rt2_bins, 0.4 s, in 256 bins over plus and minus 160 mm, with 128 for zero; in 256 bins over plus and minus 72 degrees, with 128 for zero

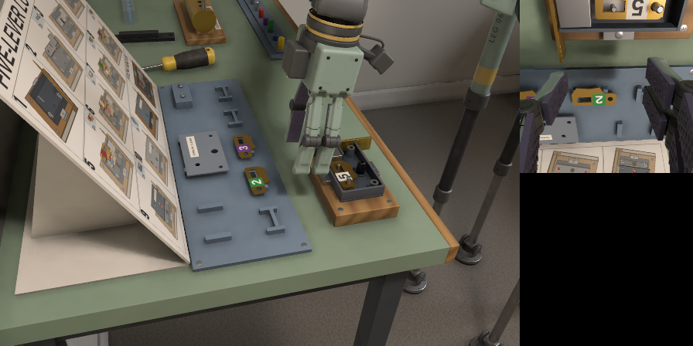R 777 49 72, 18 0 -98, 31 95 6, 66. Camera 1123 472 467, -43 -65 -63, -85 53 3

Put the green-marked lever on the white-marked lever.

0 151 111 113 129 113 128 114
